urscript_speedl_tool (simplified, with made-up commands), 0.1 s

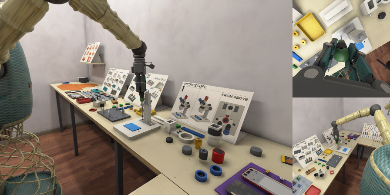R -26 176 899, 7 99 -9, -16 -7 -98, 30. Base. Camera 393, 0 25 97, 100 -2 0

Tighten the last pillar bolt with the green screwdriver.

speedl(in_tool([0.000, 0.000, 0.000, 0.00, 0.00, 0.00]), a=5)
rq_move(214)
set_base([0.000, 0.000, 0.00])
